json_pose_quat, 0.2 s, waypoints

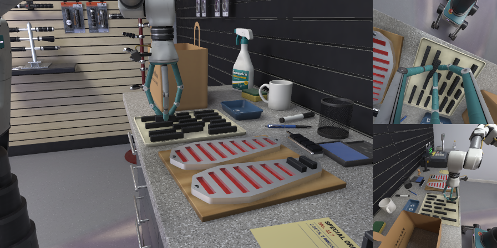R 490 -6 63, 0 0 -100, 1 100 0, 13, tips 0 -12 200, 11 8 200, -11 8 200. Base. Camera 432 -833 323, 13 94 -33, 99 -14 -1
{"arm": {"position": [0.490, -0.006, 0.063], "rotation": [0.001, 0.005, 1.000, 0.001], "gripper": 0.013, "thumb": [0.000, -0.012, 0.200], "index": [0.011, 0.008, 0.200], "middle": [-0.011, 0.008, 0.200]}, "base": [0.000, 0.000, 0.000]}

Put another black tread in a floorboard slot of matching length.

{"arm": {"position": [0.534, -0.066, 0.066], "rotation": [-0.001, 0.141, 0.990, -0.003], "gripper": 0.001, "thumb": [0.000, 0.004, 0.194], "index": [0.004, -0.003, 0.195], "middle": [-0.004, -0.003, 0.196]}}
